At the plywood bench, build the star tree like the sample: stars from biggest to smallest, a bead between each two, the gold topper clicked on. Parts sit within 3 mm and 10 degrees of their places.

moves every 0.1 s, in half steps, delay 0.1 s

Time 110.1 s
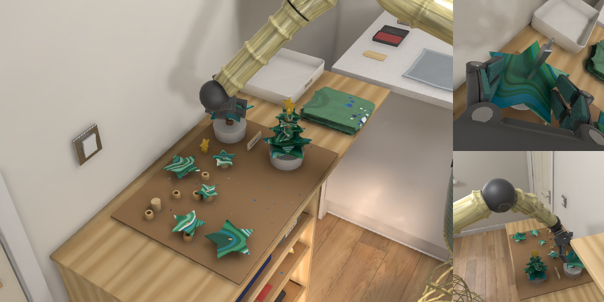C541 R494760602515570569598500479088e573637569

R500540498
R500526498500498500515
hold
hold
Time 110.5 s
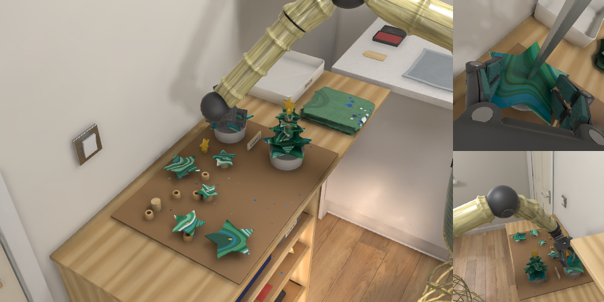C541 R494766601514570570598500480093e571642569

hold
R502500500
hold
hold
hold
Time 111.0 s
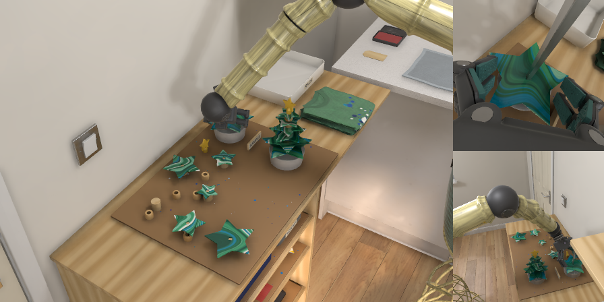C541 R494766601514570569598500480103e571642569

R497484482
R492468463
R487458447500496500500
R482460437500490500460e494464466
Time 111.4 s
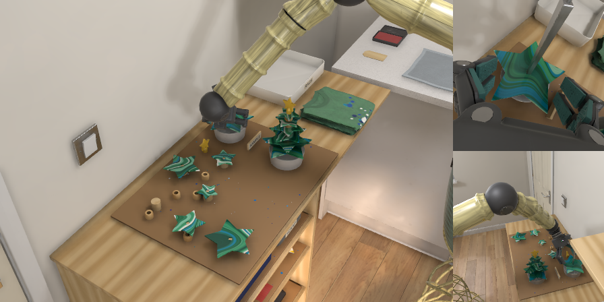C541 R493762596514570570598500480103e571639568

R478476439500480500460
R473490446500472500460
R471498452500468500460
R469498450500466500477
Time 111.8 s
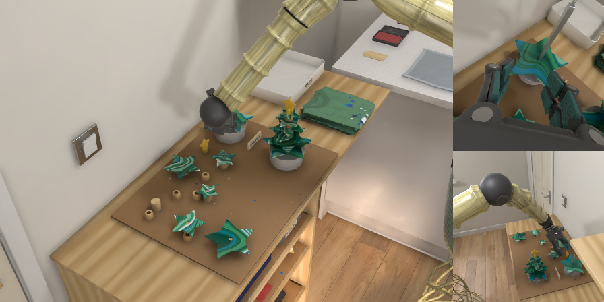C541 R487757584502570571600500497057e570633561

R471500446500464500500
R471500446500464500500
R471500448498464500500
R469500450498464500500
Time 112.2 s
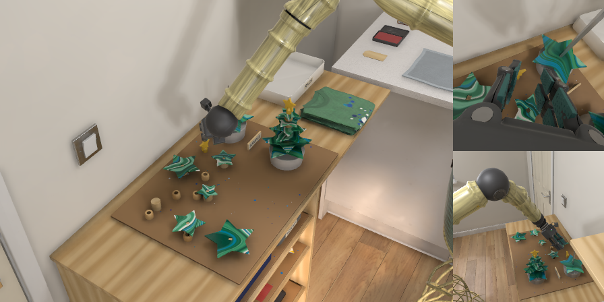C541 R481757572483570569597500524038e569629556

R469498450500464500500
R471500446500464500500
R471500446500464500500e497488482
R471500448500464500500
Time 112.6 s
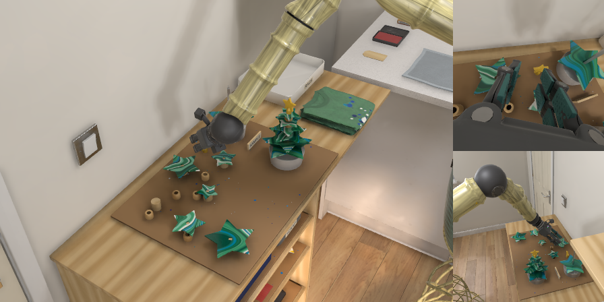C541 R474757561465571562587500549038e569627553

R471500448500464500500
R471500448498464500500
R471500448498464500500
R471500448500464500500
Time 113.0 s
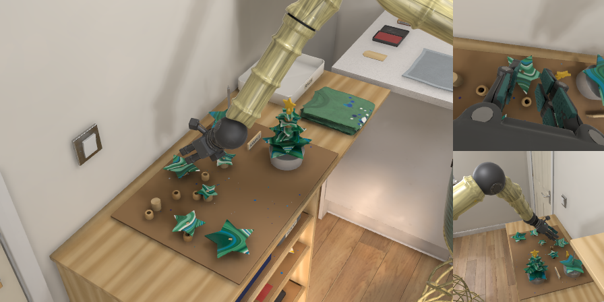C541 R467757550450571550571500571038e568625550

R471502446500464500500e498500494
R471504446500464502500e496504496
R473508450500466502500e496510502
R475514454498468500500e496516506
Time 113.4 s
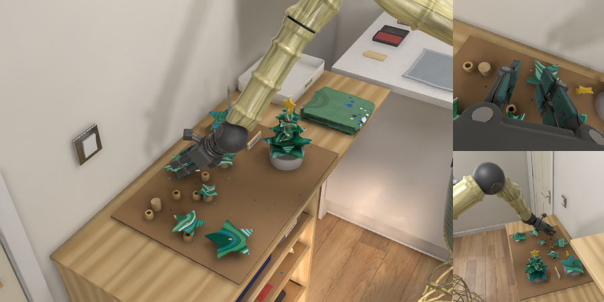C541 R461758538438570535549499587038e567626549

R476530465498474500500
R477542477500482500500
R483542489500490500500
R490534495
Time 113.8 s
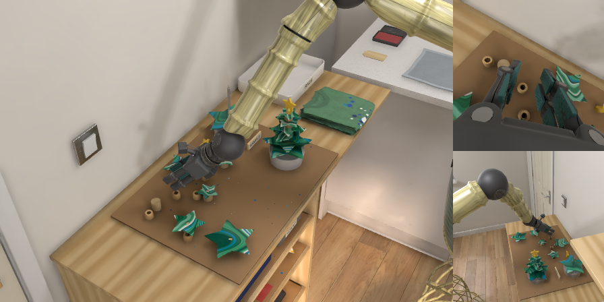C541 R455765531434571524533499594038e565632549

R496518500
hold
hold
hold
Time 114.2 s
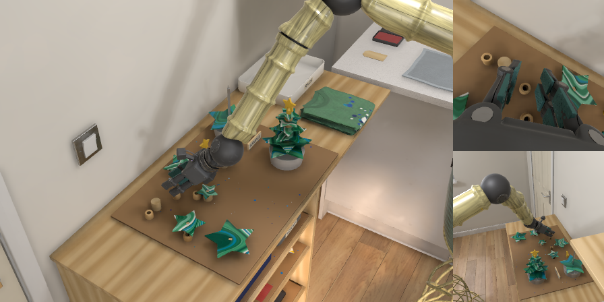C541 R455768531433571523533500594038e564637550

R498514504
R496530508
R494534508
R494530506e494526502
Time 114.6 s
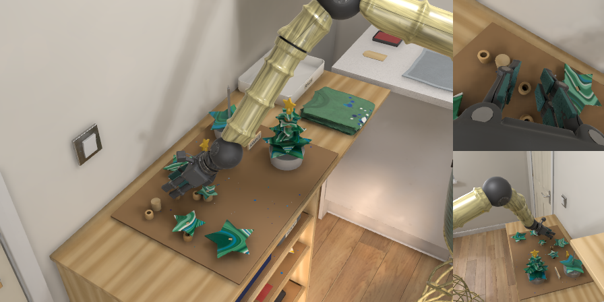C541 R454772532433571523533500594038e563640551

R496522502e496518500
R498514500e496514500
R498506500e498506500
Re500502500
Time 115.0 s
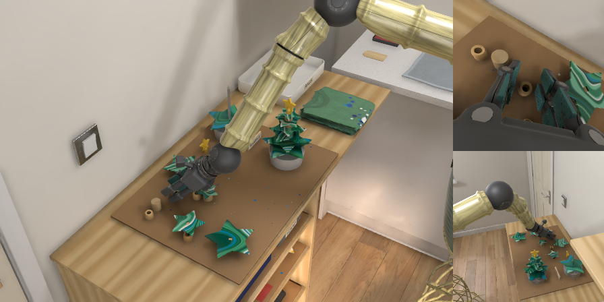C541 R453777533433571523533500594038e562644551

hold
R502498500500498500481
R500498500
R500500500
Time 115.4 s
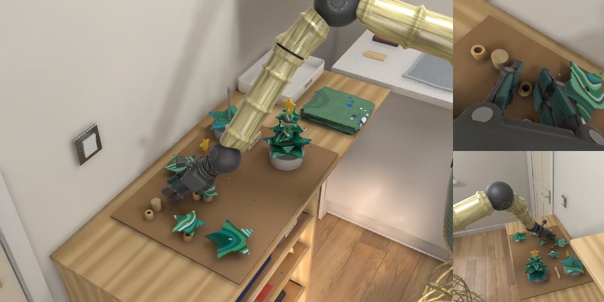C541 R453777533433571523532500595023e562645551

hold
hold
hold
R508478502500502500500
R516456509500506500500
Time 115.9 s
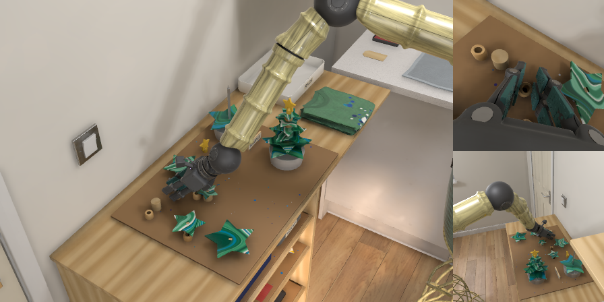C541 R453777533433571523532500595022e562645552

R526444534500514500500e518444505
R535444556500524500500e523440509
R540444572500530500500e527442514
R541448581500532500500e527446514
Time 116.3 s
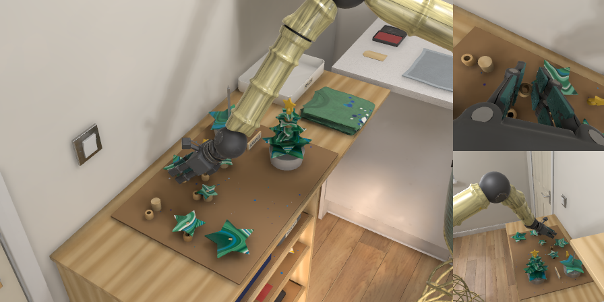C541 R459764541436570531544500590022e566634554

R541446583500534500500
R543446581500534498500
R543446583500534498500
R543448583500534500500
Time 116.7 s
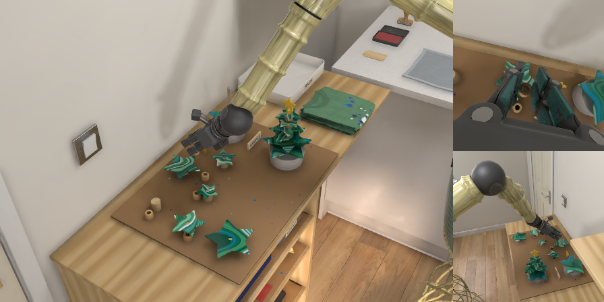C541 R469753559446571545565500576022e573622558

R541446583502534500500e529460512
R543446581502534498500e529460510
R544446579500536498500e531464516
R543446581500536500500e533466520
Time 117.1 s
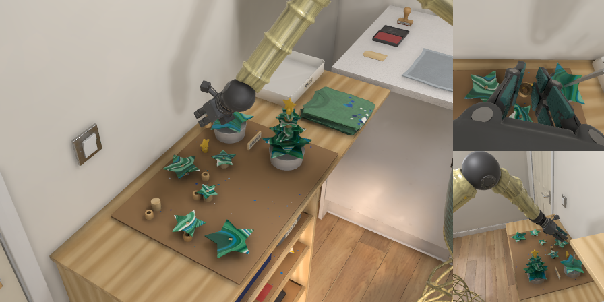C541 R478741576459571558581500558022e580613562

R543448583500534500500
R543446583500534500500
R540450574500532498500
R536454568502528498500
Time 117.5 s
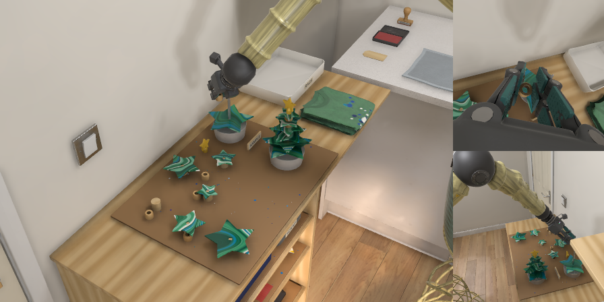C541 R488730594474571566593501536022e588607567

R529470556502524500500
R524488541500518500500
R515508525500512500500
R505518512
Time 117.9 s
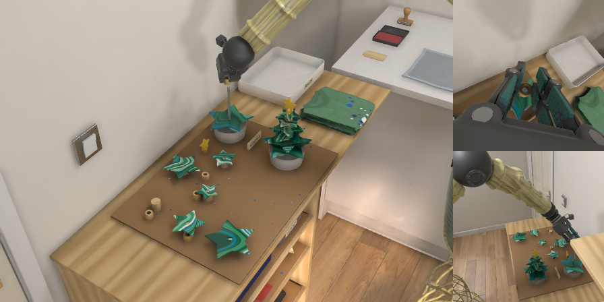C541 R494725605485571569598500521022e592604571

R500516502
hold
hold
hold
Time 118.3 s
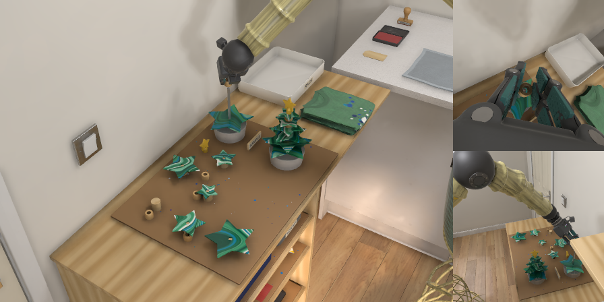C541 R494727606486571569598500519022e591606572

hold
R500500500
R500502502
R500506504
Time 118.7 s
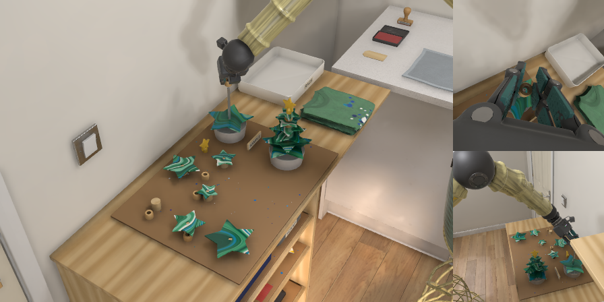C541 R494727606486571569598500519022e591606572

R500510506
R500512504
R500514500
R502516498
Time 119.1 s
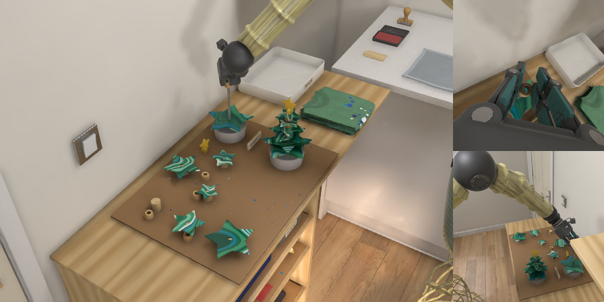C541 R494730607486571569598500519022e590608572

R502524498
R500540500
R498556500e474532494
R500564500
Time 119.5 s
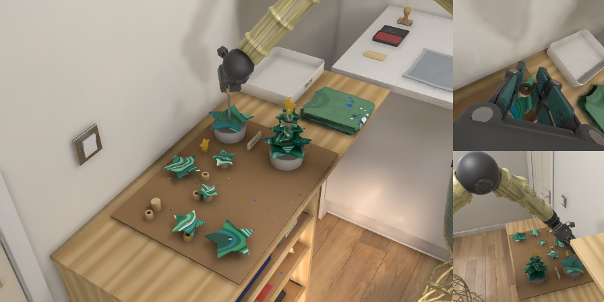C541 R494737607486571569598500519022e588611573

R500566498
R500566498
R500564500
R500556500
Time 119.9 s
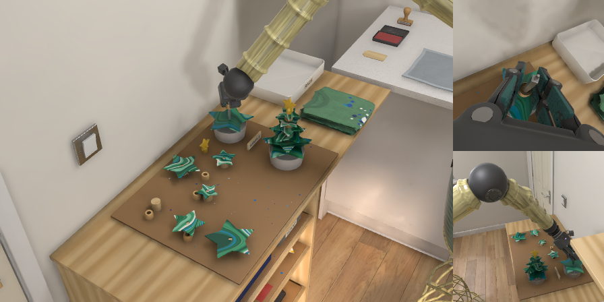C541 R494752607487571569598500519022e582620572

R500542498
R500528498
R500514498500500500514
hold
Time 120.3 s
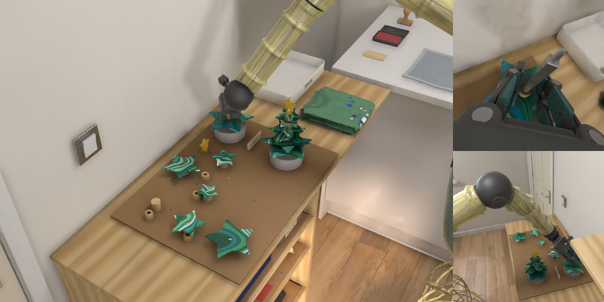C541 R494760607486571569598500519022e579627573

R500500500
hold
hold
hold
R505484482
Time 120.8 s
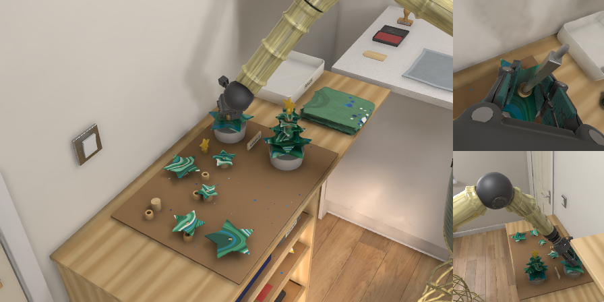C541 R494760607486571569598500519036e579628573

R508468464
R509460454
R509462452500500500540
R507476456500496500540
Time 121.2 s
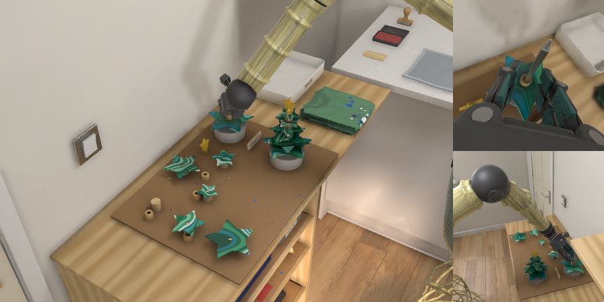C541 R496754599486571569598500519036e580622570

R504490458500492500540
R506498438500484498533e496478472
R505498416500476498500e494472464
R506498402500472500500e496472464
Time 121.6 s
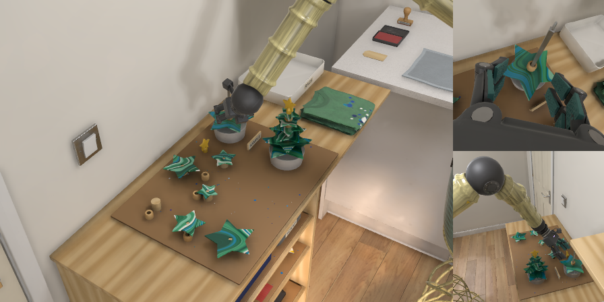C541 R497752587480571568596500529076e580617566

R506500394498468500500e496474464
R506500394498468500500
R506500396498468498500
R504502392498468498500
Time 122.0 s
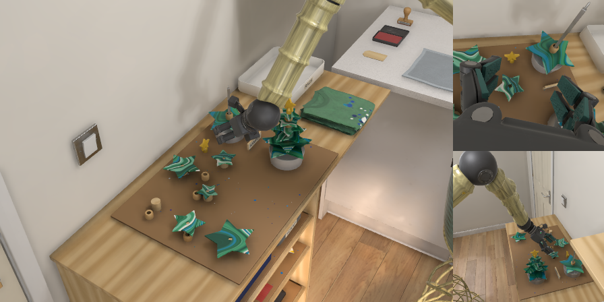C541 R498751564464571561586500550095e579611557

R504500394498468500500
R506500392498468500500e492488463
R508500394500468498500
R506502392500468498500
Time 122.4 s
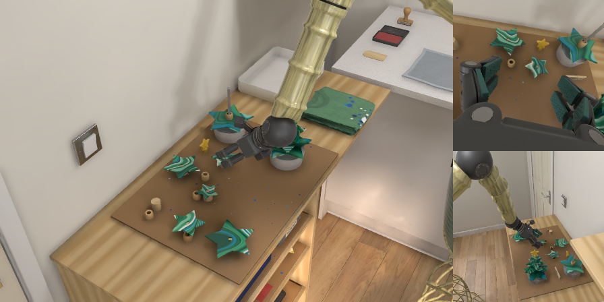C541 R499751541451572550571500570095e577608550

R504502394498468500500
R506504394498468500500e492510496
R508506396498468500500e489524511
R508508394498468498500e486522499
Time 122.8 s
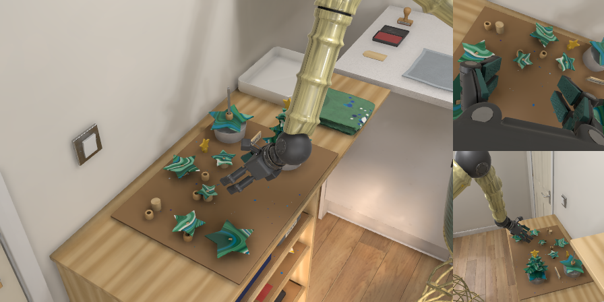C541 R500752517441572537553500585095e575608544

R506512394498468498500e483514479
R506520394500468500500e477536491
R504528398500468500500e473556512
R501538422498474500500
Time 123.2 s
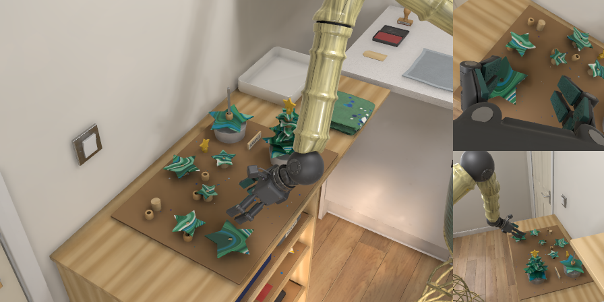C541 R502755493435573522531499595095e571613542

R495546446498482500500e473564512
R492542467498490500500e478572531
R489534487e486554529
R492520502e493528514
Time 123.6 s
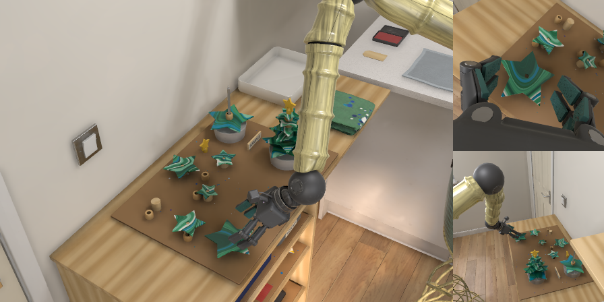C541 R500765483433573513520500598095e565630546

hold
hold
hold
R496514502500498500500
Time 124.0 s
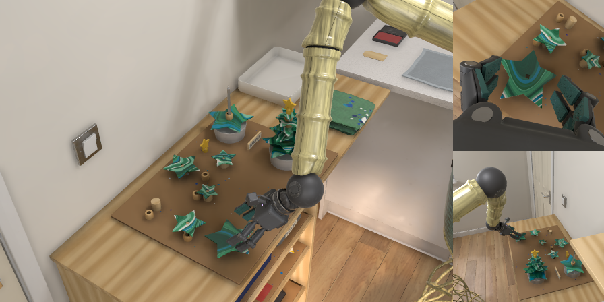C541 R500766483433573513519500598095e564631547

R490530505
R490534503
R490528501
R494518500
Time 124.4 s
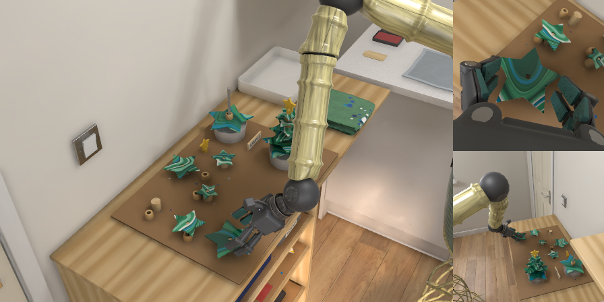C541 R498772484433573512519500598095e563636547

R496512500
hold
R500502502
R500500500500500500477
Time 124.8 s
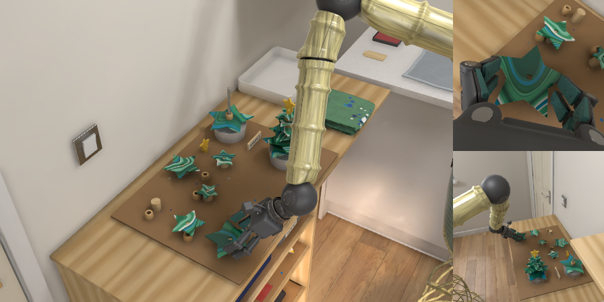C541 R497774484433573512519500598095e562639547

R500500500
hold
hold
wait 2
R508478502
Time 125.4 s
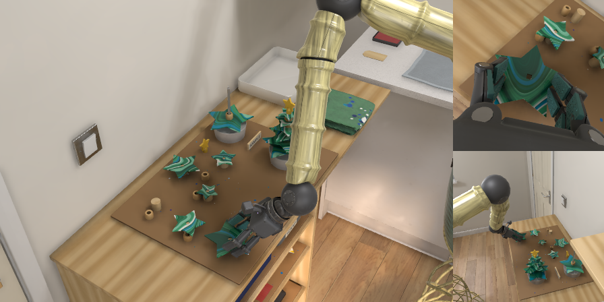C541 R497774484433573512519500598076e562639547

R513456511500498500500e518456507
R510444537500496500500
R505442560500496500500
R499442580500496500500
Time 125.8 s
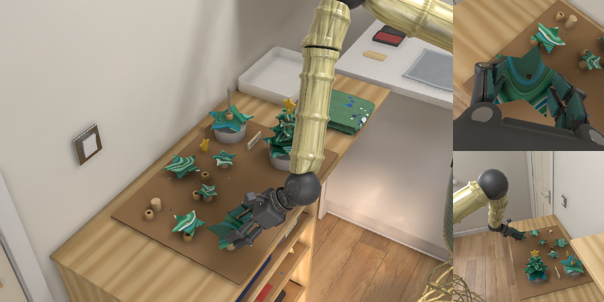C541 R499766487433573512517500599076e566631550

R499444586500494500500e557442561
R499444588500494500500e561442558
R501444586500494500500
R499446588500494498500
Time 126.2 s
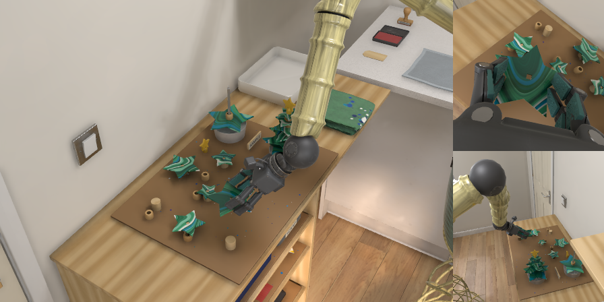C541 R499754506432573509513500599076e578618564

R499450592500494498500
R499454592500494500500e565458548
R501458594500492500500e564462544
R498460596502492500500
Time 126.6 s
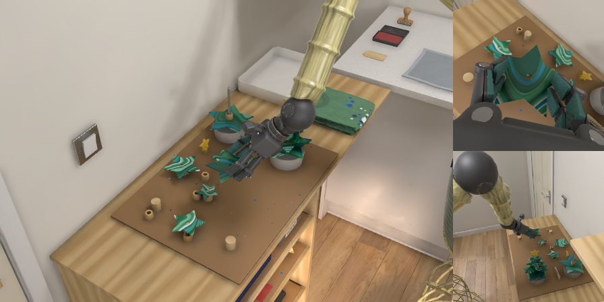C541 R499743525432573505508501600076e593608576

R498464596502494500500
R498470598500494500500
R500474600500494500500
R500478600500494500500
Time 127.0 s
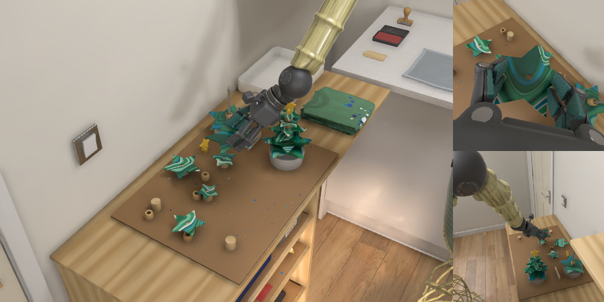C541 R499735547432573501502500600076e606603585

R500482600500494500500
R498484602502492500500
R498484602502492500500
R500484602500494500500
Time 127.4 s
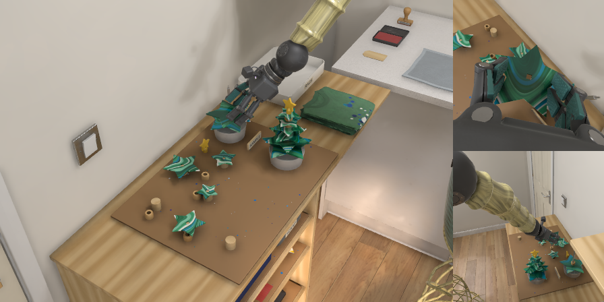C541 R499731569432573498496500600076e617601593

R500484602500494500500
R498486598500494500500
R499488592500494500500
R500496576502496500500
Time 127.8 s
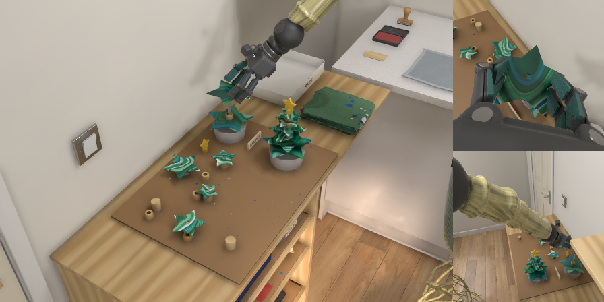C541 R499728592432573494491500600076e624602598

R501508558502496500500
R500520534
R499524514
hold
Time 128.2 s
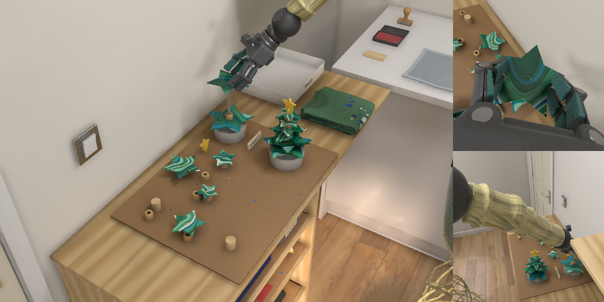C541 R499730605432573492488500599076e625607602

R500502498500500500500
hold
R500500498
hold
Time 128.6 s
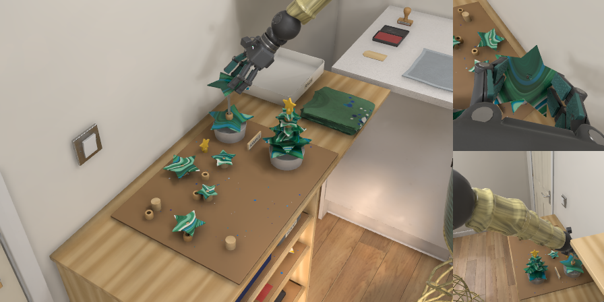C541 R499731605432573492488500599076e625607603

R496504498
R496506496
R496508496
R496508498
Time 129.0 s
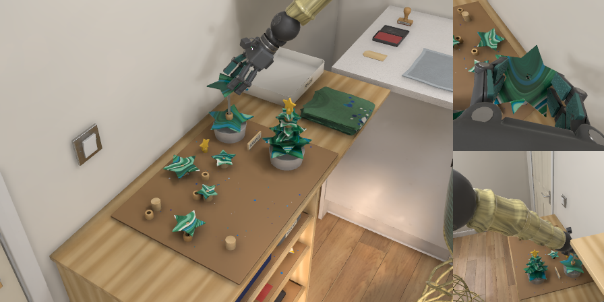C541 R498732605432573492488500599076e624608603

R498508500
R500508500
R500508498
R500508498
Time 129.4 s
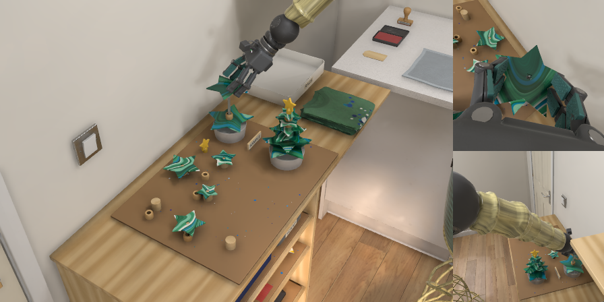C541 R498734605432573492488500599076e624609604

R500508498
R500508498
R500506498
hold
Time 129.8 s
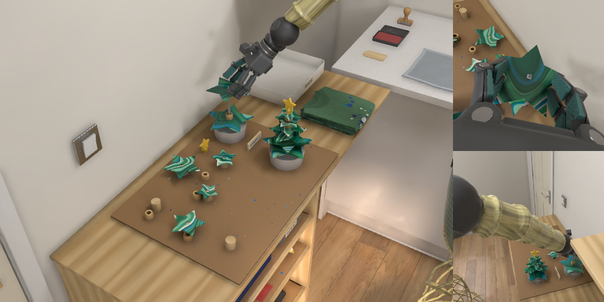C541 R498736605432573492488500599076e624611604

hold
hold
hold
R500518498
R500542498
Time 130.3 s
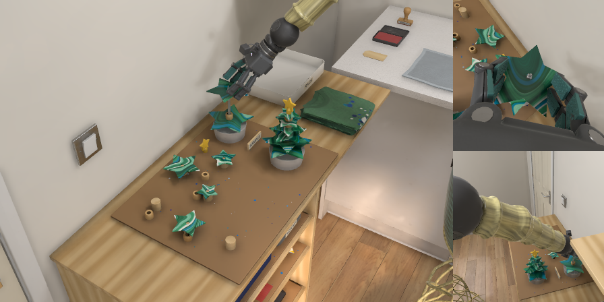C541 R498737605432573492488500599076e624611605

R500562498
R500574498
R500572498
R502564498
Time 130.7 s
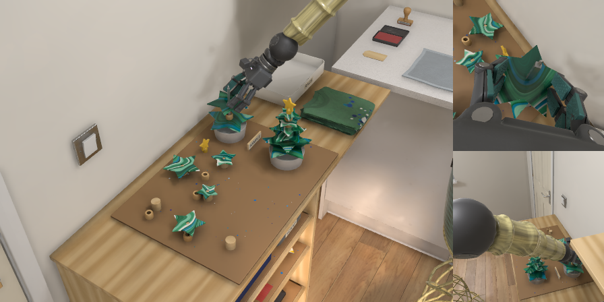C541 R498751605432573492488500599076e622622610

R500544498
R500528498500498500515
R500512498
R502504498500500500500
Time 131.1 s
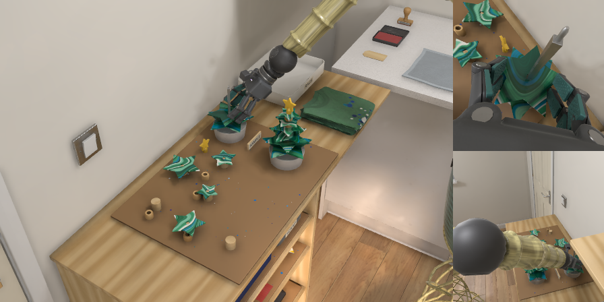C541 R498760605432573492487500599089e621632614

hold
hold
hold
R516484501
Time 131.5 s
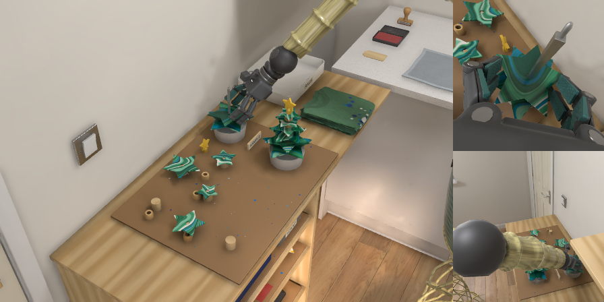C541 R498760605432573492488500599092e622633614

R534466502
R551452491500498500500
R554448473500494500460
R539454444500490500460
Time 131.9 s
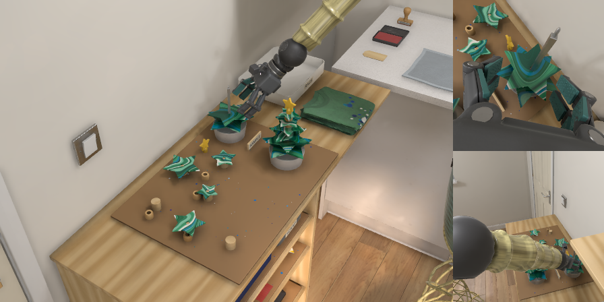C541 R506752604432573491487500599092e628627615

R519462417498486500460
R498468402498480500465
R484474397500478500500
R472480396500476500500
